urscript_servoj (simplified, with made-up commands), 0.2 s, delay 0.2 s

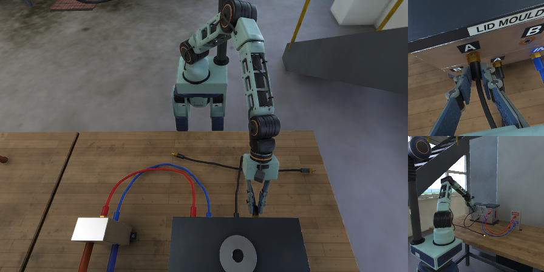R joints -43 42 -29 81 8 26 18, 718 236 172, 60 1 -80, 3 -100 1, 19. Torso joints 427. Base. Camera 873 88 865, -53 -4 -85, -3 100 -3
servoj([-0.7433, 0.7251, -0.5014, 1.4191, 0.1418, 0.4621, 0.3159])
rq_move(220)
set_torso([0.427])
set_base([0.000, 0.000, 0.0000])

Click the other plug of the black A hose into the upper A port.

servoj([-0.7344, 0.7662, -0.5134, 1.3681, 0.1446, 0.4407, 0.3365])
rq_move(255)
set_base([0.000, 0.000, 0.0001])
